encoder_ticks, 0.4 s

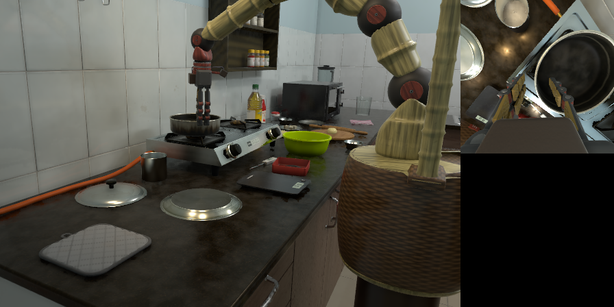R joints 1 29 21 71 -3 57 -44, 734 -22 205, 4 -5 -100, 70 -71 6, 56. Torso joints 260. Base. Camera 7 1172 425, 44 -87 -25, -89 -46 2
2058,2379,2283,2850,2014,2694,1550,56,260,0,0,2048

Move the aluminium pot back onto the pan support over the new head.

2059,2262,2284,2935,2015,2727,1548,70,260,0,0,2048
